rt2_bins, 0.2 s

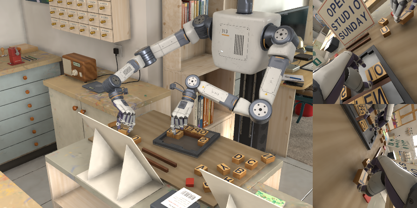R 620 -247 51, 37 8 -93, -23 97 0, 25, tips 15 18 124, 15 73 125, 7 43 71, -10 41 63, -21 39 57. L 468 -46 59, 2 1 -100, -99 -16 -2, 30, tips 15 -16 124, 15 -77 125, 7 -45 62, -11 -42 56, -22 -42 51. Base. Camera 1596 930 825, -65 -65 -39, -70 72 -2

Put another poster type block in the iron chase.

0 122 139 141 128 128 111 229 128 128 128 128 128 128 128 128 127 128 128 127 128 128 127 146 156 132 136 130 110 167 128 129 128 128 127 128 128 129 133 128 129 131 128 128 130 128 128 128
